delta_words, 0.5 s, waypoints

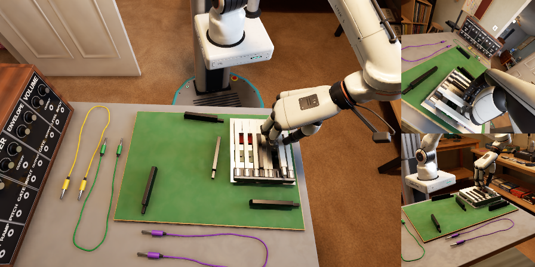R 216 601 301, -4 100 1, -100 -4 3, 10, tips 21 51 176, 34 82 178, 9 82 178, -15 61 79, -31 60 72. Camera 1545, -2 88 48, 100 3 0

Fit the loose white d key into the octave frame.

R left 1 down 4 tipaway 1 cw 1 close 10t502515495i498492497m500493497r500500500l501500500
